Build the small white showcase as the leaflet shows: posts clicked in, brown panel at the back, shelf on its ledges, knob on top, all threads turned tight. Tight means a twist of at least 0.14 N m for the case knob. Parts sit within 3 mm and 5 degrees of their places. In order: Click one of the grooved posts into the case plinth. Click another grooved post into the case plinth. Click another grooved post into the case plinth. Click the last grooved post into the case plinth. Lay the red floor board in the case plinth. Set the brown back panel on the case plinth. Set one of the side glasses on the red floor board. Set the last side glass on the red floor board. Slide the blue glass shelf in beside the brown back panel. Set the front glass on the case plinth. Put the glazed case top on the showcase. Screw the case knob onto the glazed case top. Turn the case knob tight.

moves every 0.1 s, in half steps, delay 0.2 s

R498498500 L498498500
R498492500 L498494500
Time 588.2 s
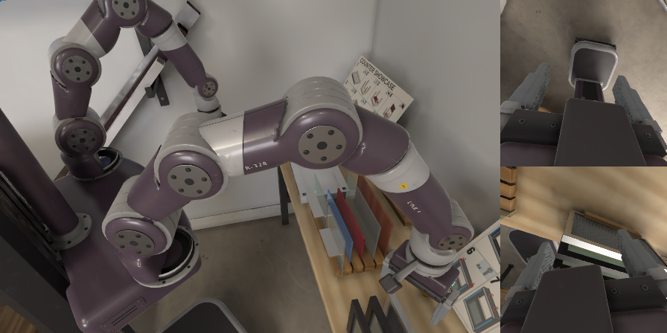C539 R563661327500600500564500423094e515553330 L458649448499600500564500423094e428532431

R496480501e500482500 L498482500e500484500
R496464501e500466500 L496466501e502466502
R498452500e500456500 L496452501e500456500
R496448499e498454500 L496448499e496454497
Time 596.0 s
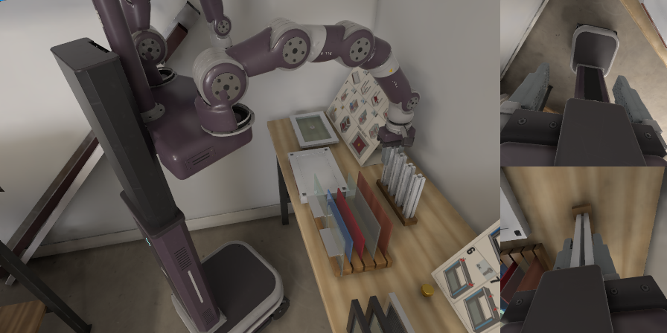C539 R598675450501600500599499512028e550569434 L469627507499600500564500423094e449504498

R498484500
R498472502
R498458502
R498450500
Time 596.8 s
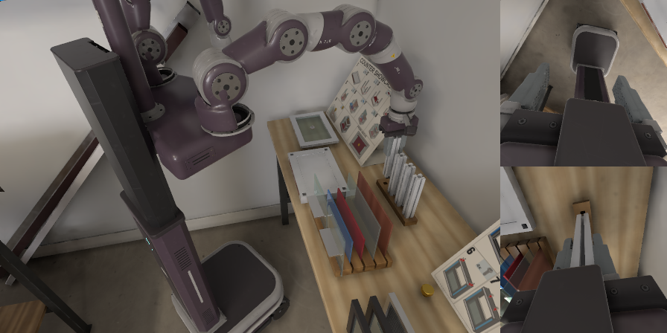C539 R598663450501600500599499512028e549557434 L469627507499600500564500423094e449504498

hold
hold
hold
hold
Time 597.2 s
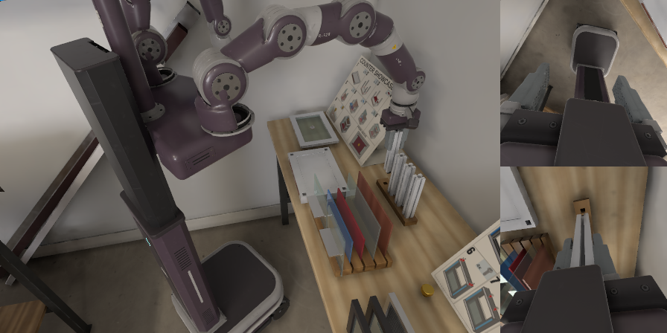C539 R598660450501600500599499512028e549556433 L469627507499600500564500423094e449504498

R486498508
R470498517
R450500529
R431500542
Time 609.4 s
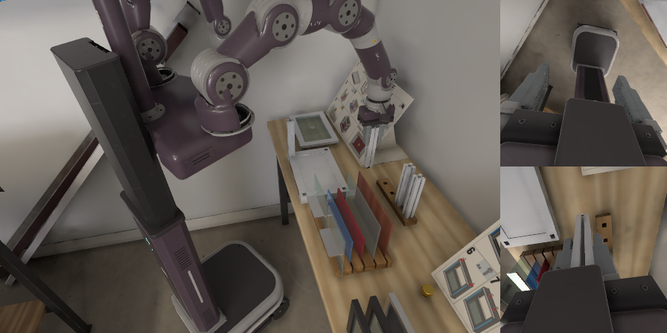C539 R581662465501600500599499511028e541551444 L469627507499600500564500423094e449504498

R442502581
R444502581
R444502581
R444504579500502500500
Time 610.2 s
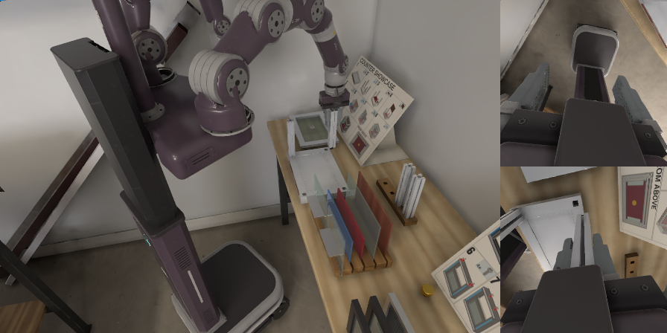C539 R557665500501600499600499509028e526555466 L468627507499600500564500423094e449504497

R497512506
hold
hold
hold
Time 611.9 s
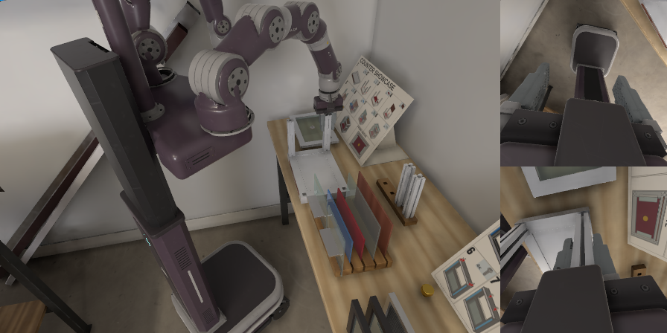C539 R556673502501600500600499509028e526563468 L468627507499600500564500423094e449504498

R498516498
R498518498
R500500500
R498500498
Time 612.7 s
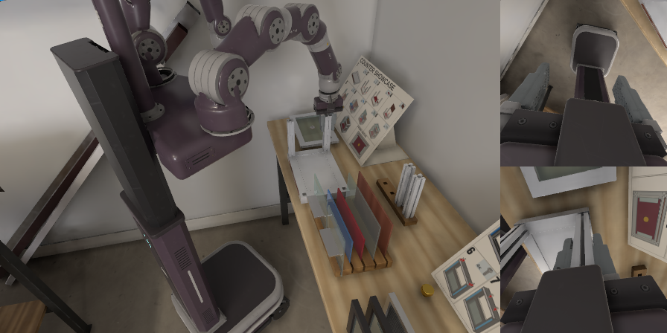C539 R556673503501600500600499509028e526563468 L468628507499600500564500423094e449504498

R498498498
R498496498
hold
hold
hold
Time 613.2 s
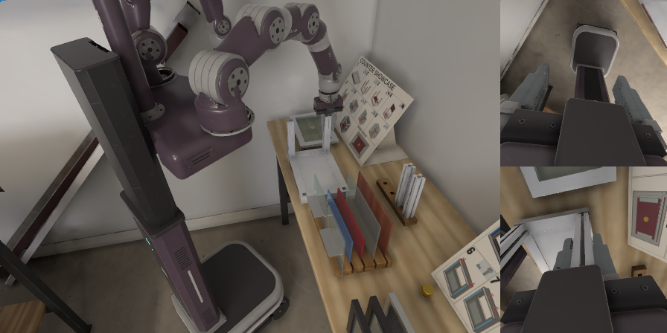C539 R556673503501600500600499509028e526563468 L468627507499600500564500423094e449504498

R498496498500500500516
hold
hold
hold
R498490498
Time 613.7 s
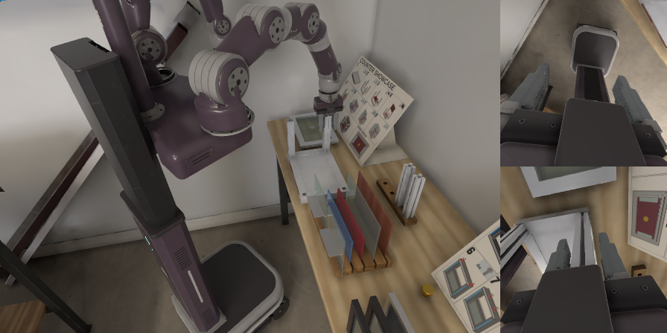C539 R556673502501600500600499509044e526563468 L468627507499600500564500423094e449504497

R498476498
R498452500
R498422500
R501406492500500500506
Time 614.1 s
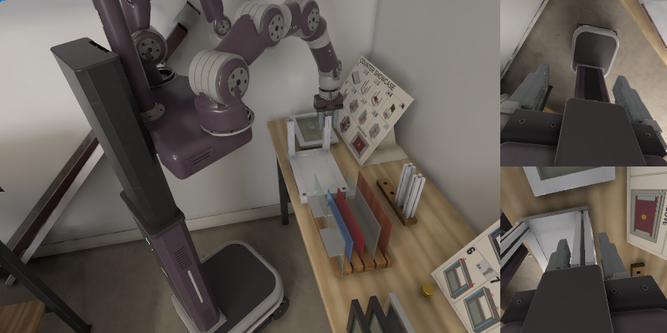C539 R556667502501600500600499509044e525558467 L469627507499600500564500423094e449504498

R507404483
R522428459
R540468430
R551496412
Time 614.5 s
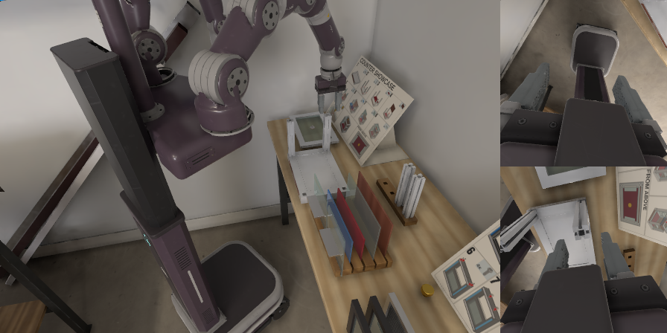C539 R558648498501600501600499509050e524542462 L468627507499600499564500423094e449504498

R555506404
R552506406500498500500
R552506406
R552508406
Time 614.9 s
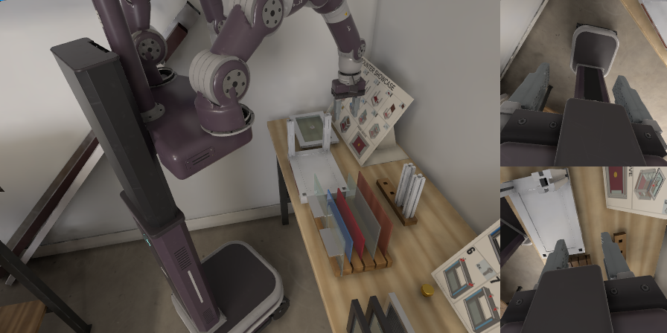C539 R570649478500600501599499510050e532539450 L469627507499600499564500423094e449504498

R552508406
R552508406
R554508406498498498500
R554508406
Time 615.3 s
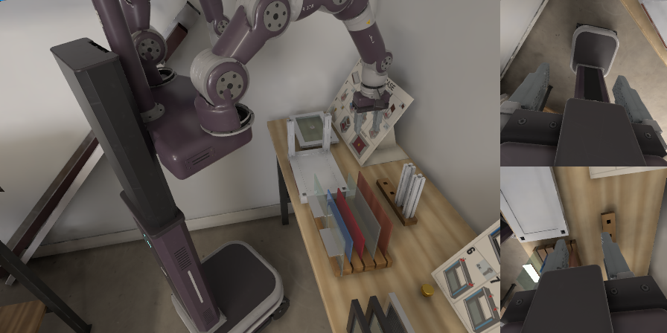C539 R582651457500600501599500510050e540541438 L468627507499600500564500423094e449504498

R552508406
R552508410500500500500
R549508412500498500500
R540506426
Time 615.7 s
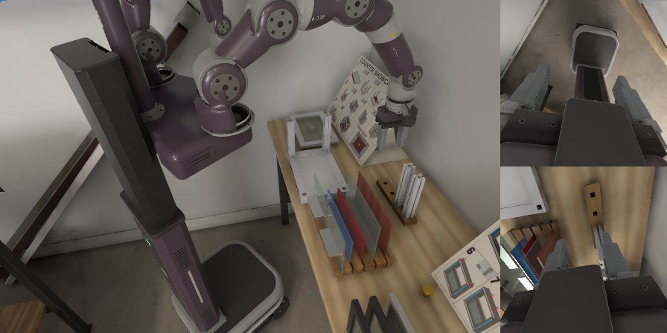C539 R594653437500600501599500511050e547545425 L469627507499600500564500423094e449504498

R528502450
R515500472
R506498489
hold
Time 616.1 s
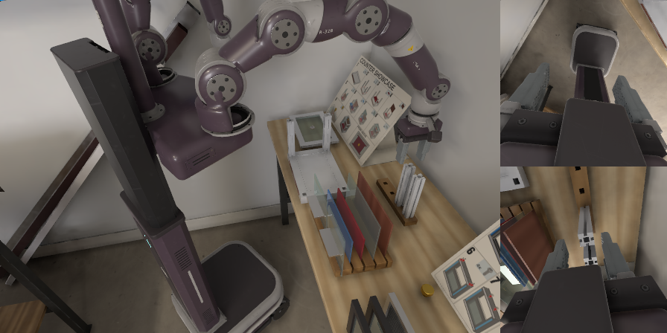C539 R601654425500600501599500512050e550549418 L469627506499600500564500423094e449504498

hold
hold
R496512501498500498492
R496528501
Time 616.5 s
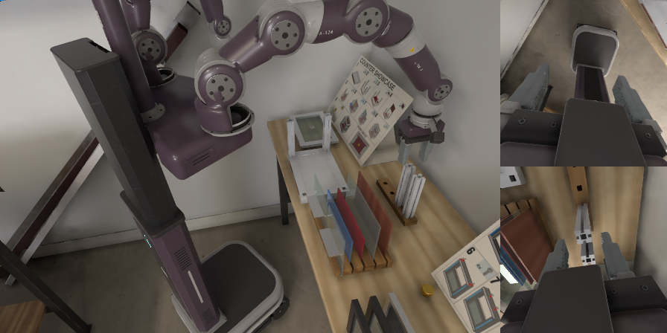C539 R601654424500600501599500512050e550550418 L469627507499600500564500423094e449504498

R496548501
R498564502
R498566502
R498558502
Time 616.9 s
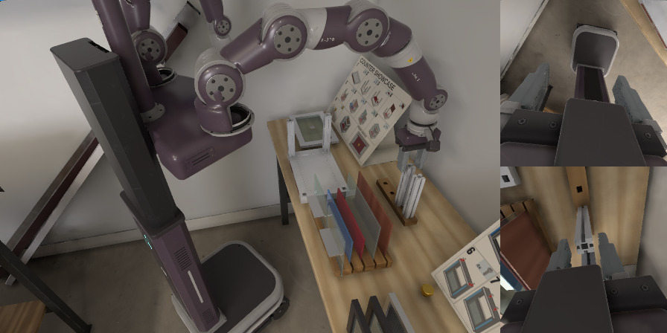C539 R601665425501600500599499512042e552558419 L469627507499600500564500423094e449504498

R498540500
R496522499
R496510501
hold
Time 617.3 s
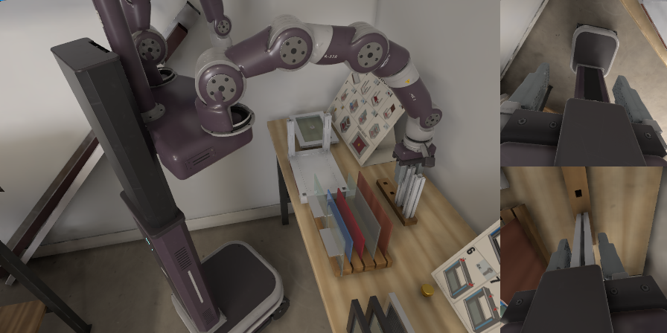C539 R601675425501600500599499512042e553567419 L469627506499600500564500423094e449504498

hold
R498496500498500500460
R498496500498500500460
R496498499500500500472
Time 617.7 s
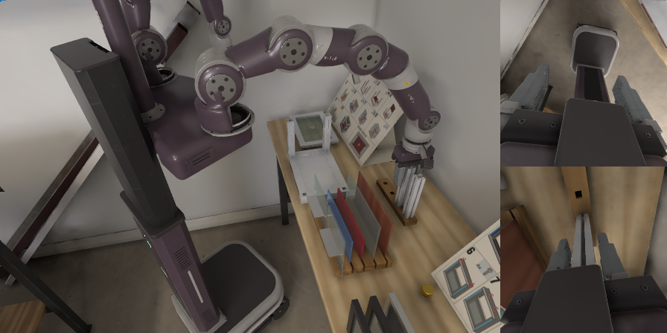C539 R601675425501600499599499512028e553567419 L469627506499600500564500423094e449504498

hold
R498496500
R498488500
R498478500
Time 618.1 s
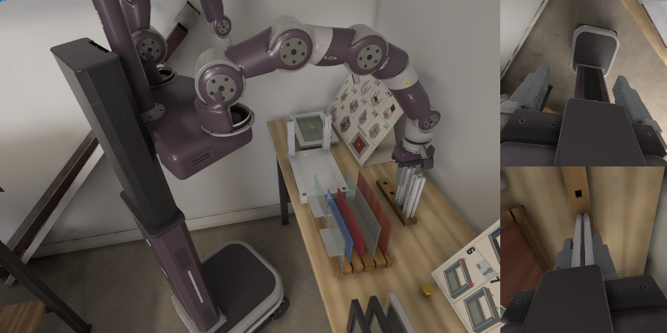C539 R601675425501600500599499512028e553567419 L469627506499600500564500423094e449504498

R498464500
R498454500
R498452502
R498452502
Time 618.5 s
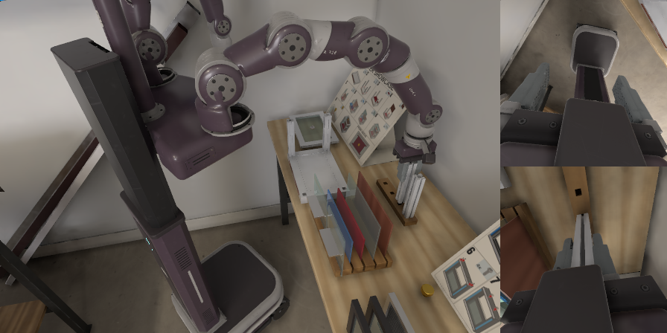C539 R601669425501600499599499512028e552561419 L469627507499600500564500423094e449504498

R498460500
R496474499
R498486500
hold
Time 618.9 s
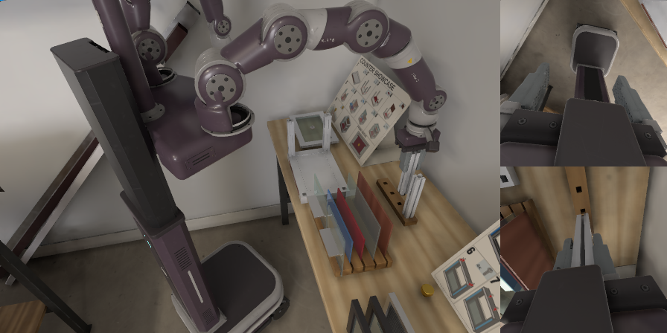C539 R601661425501600499599499512028e551554419 L469627507499600500564500423094e449504498

hold
R485496505
R469494512
R447490523
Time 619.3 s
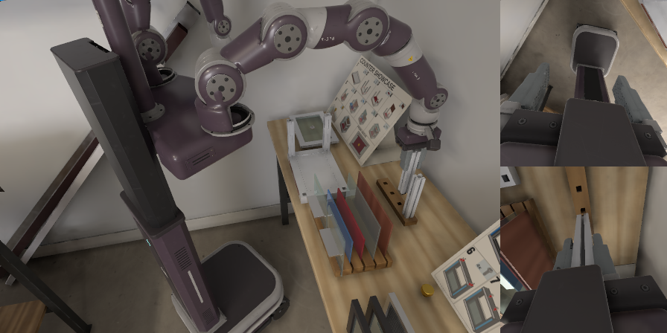C539 R600660425501600499599499512028e551553419 L469627506499600500564500423094e449504498

R427488531
R413488539
R409490540
R407494539502502502500
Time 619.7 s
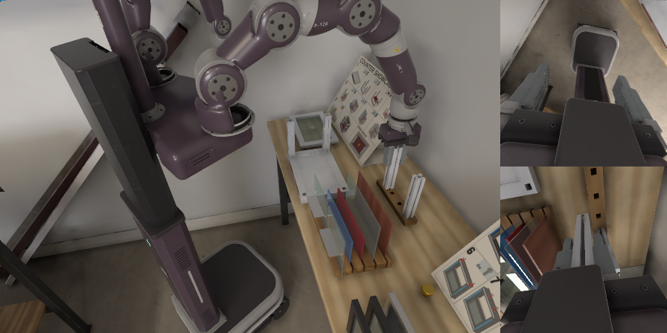C539 R585659432502600499599498512028e545544424 L469627507499600500564500423094e449504498

R407498537
R405504529
R403510520500502502500
R402512512
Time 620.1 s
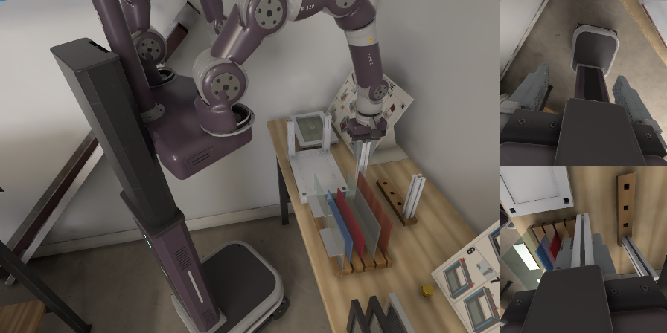C539 R565659440501600500599499511028e538538431 L469627507499600500564500423094e449504498

R399514505
R400514501
R402512502502502500500
R406512503
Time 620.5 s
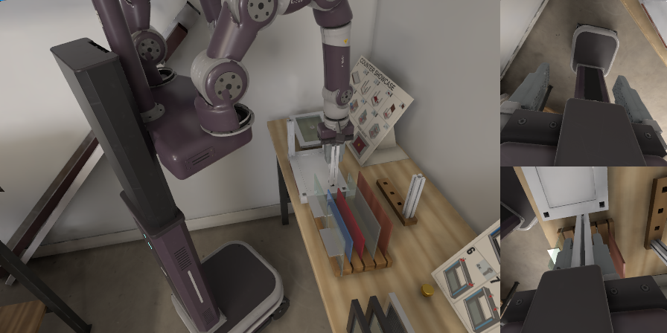C539 R544662442501600500599499510028e532536436 L468627507499600500564500423094e449504498

R414516500
R445520500
R474522499500500502500
R492512499
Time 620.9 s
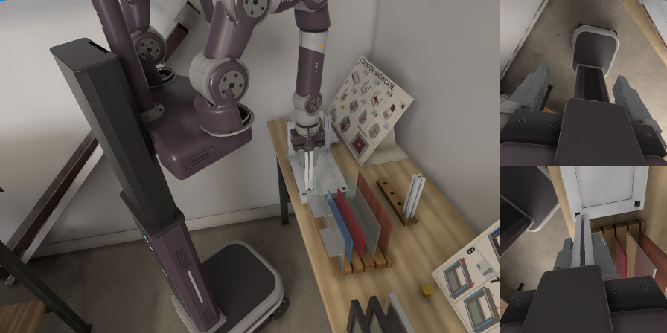C539 R527666442501600500600499509028e527539443 L468627507499600500564500423094e449504498

hold
R498498500
hold
hold
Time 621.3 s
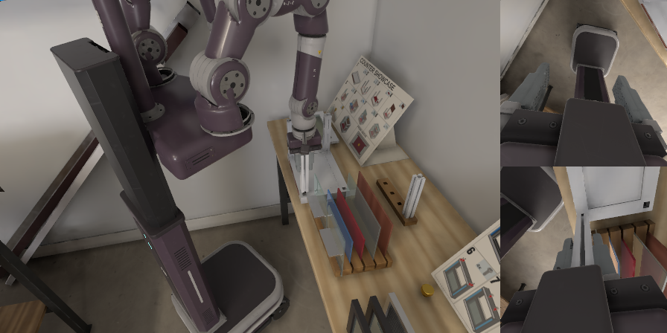C539 R526668442501600500600499509028e527541443 L469627507499600500564500423094e449504498

hold
R500500500
hold
hold
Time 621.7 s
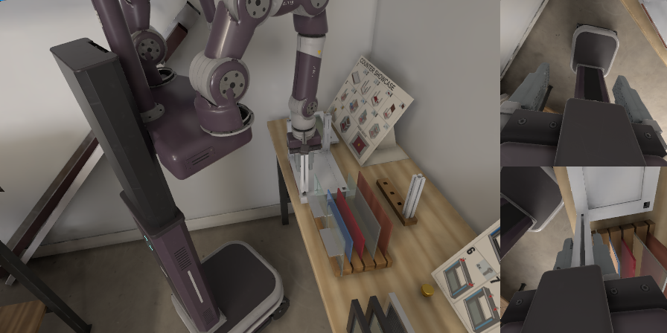C539 R526668443501600500600499509028e527541443 L469627507499600500564500423094e449504498

hold
R498500498
R498502498
R498504498
R498506498
R498508498
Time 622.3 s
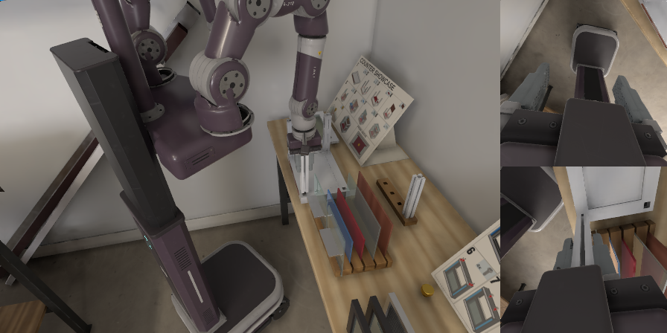C539 R526669442500600500600499509028e527542443 L468627507499600500564500423094e449504498

R498508498
R498508500
R498508500
R498508500
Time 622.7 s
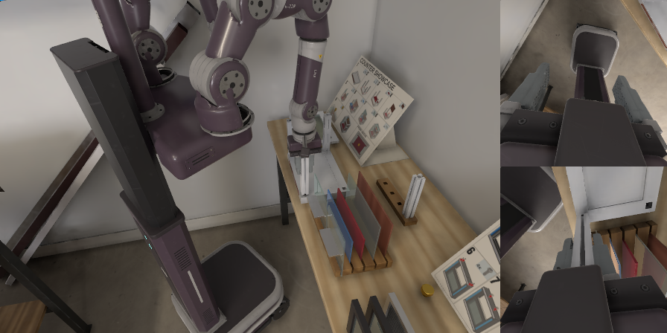C539 R526671442501600500600499509028e528544444 L468627507499600500564500423094e449504498

R498508500
R498508500
R498510498
R498514498
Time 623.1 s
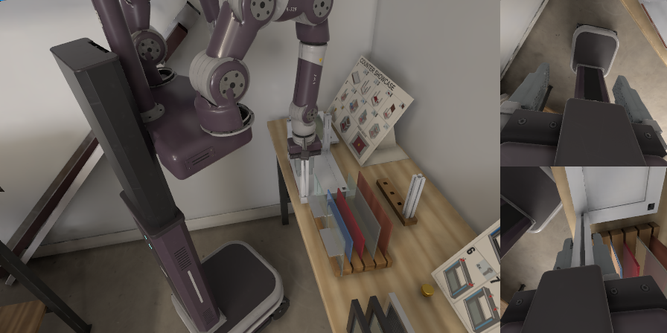C539 R526673442501600500600499509028e528546444 L468627507499600500564500423094e449504498

R500498500
R498498498
hold
hold
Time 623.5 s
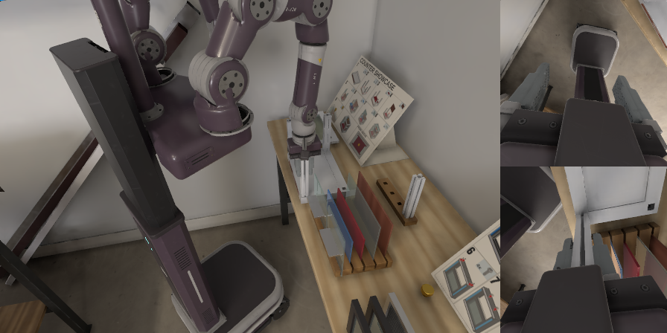C539 R526673442500600500600500509028e528546444 L468628507499600500564500423094e449504498

hold
hold
R498496498
R498494498
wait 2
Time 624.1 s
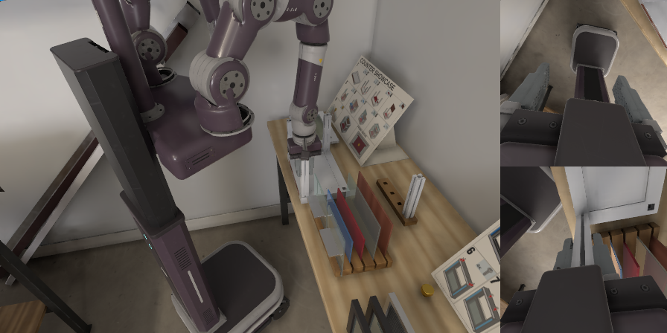C539 R526673442501600500600499509028e529546444 L469627507499600500564500423094e449504498

hold
R498498500
hold
hold
hold
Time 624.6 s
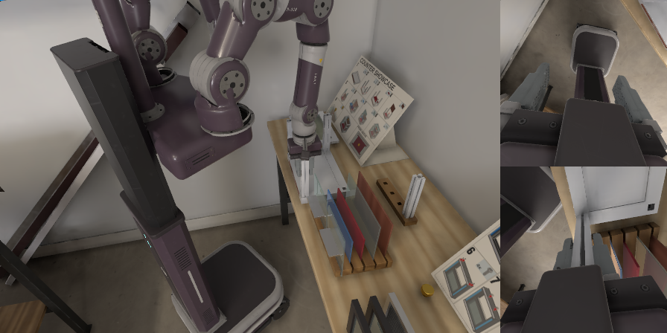C539 R526673442501600500600499509028e529546444 L468627507499600500564500423094e449504498

R498498500500500500516
hold
hold
hold
R498492498
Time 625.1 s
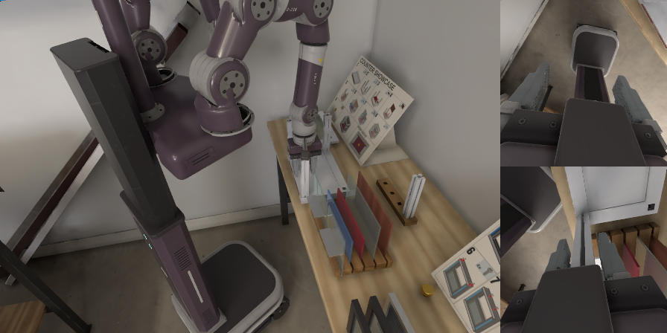C539 R526673442500600500600500509044e529546444 L468627507499600500564500423094e449504498

R498478498
R498460500
R498434500
R500414498500500500506
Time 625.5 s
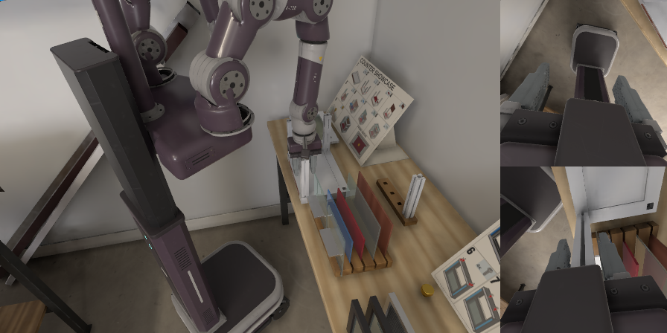C539 R526670442500600500600499509044e527541443 L469627507499600500564500423094e449504498

R505406497e470410474 Le498500500
R520420492e476426463
R555454478e508462459 Le496500499
R582486467e542494459 Le494500499
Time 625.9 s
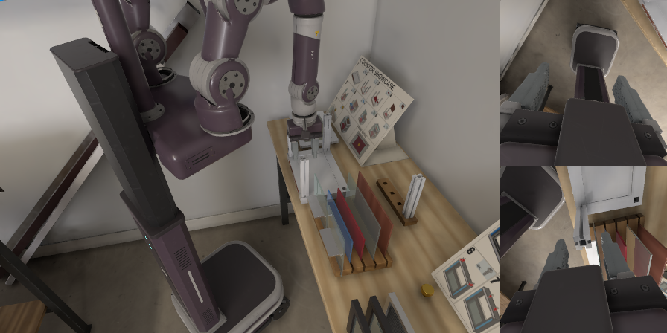C539 R527651442501600501600499509050e521523436 L468627507499600500564500423094e449504498

R593500463
R596504463
R595506463
R593508463498498498500
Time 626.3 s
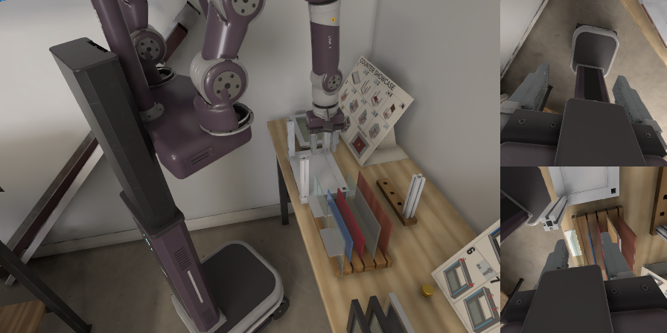C539 R545648435500600501600500509050e530524427 L469627507499600500564500423094e448504497

R593508461
R593510461
R593510463
R593510463500498498500
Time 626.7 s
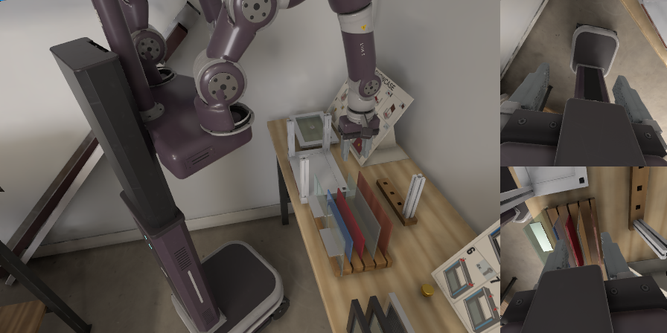C539 R566650426500600500599500510050e539530420 L468627507499600500564500423094e448504497

R595510463
R592510464
R586510465
R575508469498498498500
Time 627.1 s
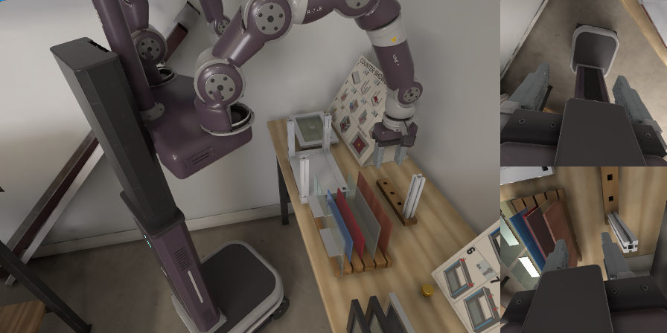C539 R587652418500600501599500511050e547540414 L469627506499600500564500423094e448504497

R551504479
R529502487
R511500494
hold
